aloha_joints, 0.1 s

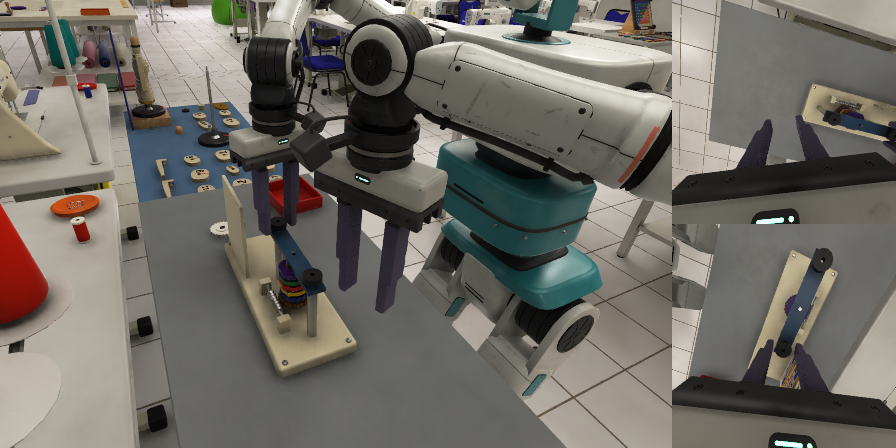R joints 122 15 -124 88 -56 70 133, 484 -76 149, 0 0 -100, 97 23 0, 40. L joints 105 40 -89 97 -78 99 -99, 465 187 204, 0 0 -100, 39 -92 0, 44. Torso joints 343. Base. Camera 673 502 532, -39 -75 -54, -90 44 4
[1.824, 0.702, -1.547, 1.690, -1.355, 1.735, -1.734, 0.34, 2.134, 0.264, -2.172, 1.533, -0.977, 1.216, 2.328, 0.31, 0.343, 0.000, 0.000, 0.000]

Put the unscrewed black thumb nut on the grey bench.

[1.825, 0.702, -1.546, 1.690, -1.355, 1.735, -1.734, 0.34, 2.167, 0.242, -2.223, 1.530, -0.921, 1.183, 2.671, 0.00, 0.343, 0.000, 0.000, 0.000]
